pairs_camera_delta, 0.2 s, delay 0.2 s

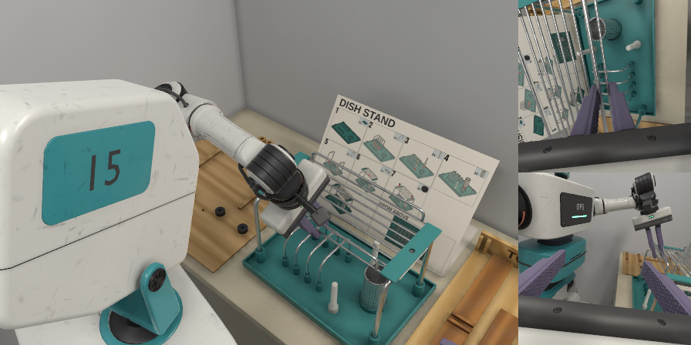R 226 287 648, -82 -29 50, 57 -57 59, 128. L 114 105 961, 37 43 82, -60 79 -14, 17. Base. Camera 990, -7 -73 -68

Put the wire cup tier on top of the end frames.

R: position x=+0 y=+0 z=+0 | L: position x=+0 y=+6 z=+5 rotation rx=+0.3 ry=+0.2 rz=-0.3 grip=-17 | base forward=+0 left=+0 turn_left=+0.0
